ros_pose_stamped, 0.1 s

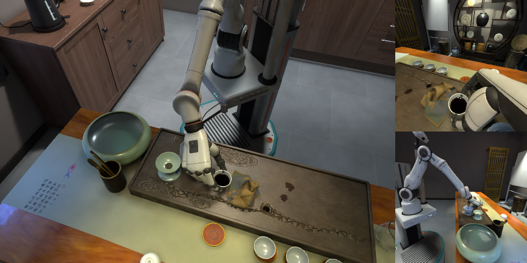R 399 516 793, -39 34 -85, 65 76 1, 34, tips 21 28 177, 21 106 178, 9 61 99, -14 57 89, -30 57 80. Camera 686 895 1623, -29 -56 -78, -89 45 1
pose: {position: {x: 0.3989, y: 0.5159, z: 0.7934}, orientation: {x: -0.335, y: -0.903, z: -0.097, w: 0.252}}
gripper: {position: 0.0337}
thumb: {thumb_x: 0.0212, thumb_y: 0.0285, thumb_z: 0.1766}
index: {index_x: 0.0210, index_y: 0.1056, index_z: 0.1782}
middle: {middle_x: 0.0093, middle_y: 0.0612, middle_z: 0.0993}
ring: {ring_x: -0.0142, ring_y: 0.0571, ring_z: 0.0887}
little: {little_x: -0.0300, little_y: 0.0566, little_z: 0.0797}

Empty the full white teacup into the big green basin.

pose: {position: {x: 0.3991, y: 0.5158, z: 0.8180}, orientation: {x: -0.334, y: -0.903, z: -0.096, w: 0.252}}
gripper: {position: 0.0186}
thumb: {thumb_x: 0.0220, thumb_y: 0.0389, thumb_z: 0.1749}
index: {index_x: 0.0221, index_y: 0.0944, index_z: 0.1760}
middle: {middle_x: 0.0093, middle_y: 0.0611, middle_z: 0.0954}
ring: {ring_x: -0.0142, ring_y: 0.0581, ring_z: 0.0846}
little: {little_x: -0.0295, little_y: 0.0574, little_z: 0.0766}
